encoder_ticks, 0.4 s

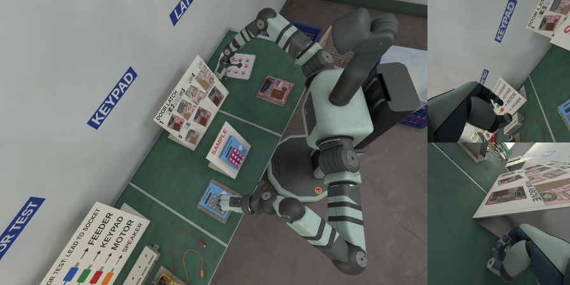R joints 122 42 -10 80 -28 -26 -69, 523 -405 14, 0 0 -100, 75 66 0, 0, tips 15 29 90, 16 45 92, 6 37 56, -8 35 49. L joints 126 86 86 129 63 22 -68, 492 352 284, 49 15 -86, -86 20 -46, 11, tips 13 -23 104, 12 -56 105, 5 -36 62, -8 -34 55. Torso joints 660. Base. Camera 368 422 1093, 18 -36 -91, -98 -1 -19
3435,2527,1932,2956,1725,1751,1259,0,15,29,90,16,45,92,6,37,56,-8,35,49,3482,3031,3028,3511,2768,2297,1277,11,13,-23,104,12,-56,105,5,-36,62,-8,-34,55,660,0,0,2048

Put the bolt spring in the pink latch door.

3469,2544,1901,2957,1717,1724,1251,0,15,32,89,16,42,90,6,37,56,-8,35,49,3482,3031,3028,3510,2767,2297,1276,11,13,-23,104,12,-56,105,5,-36,62,-8,-34,55,660,0,0,2048
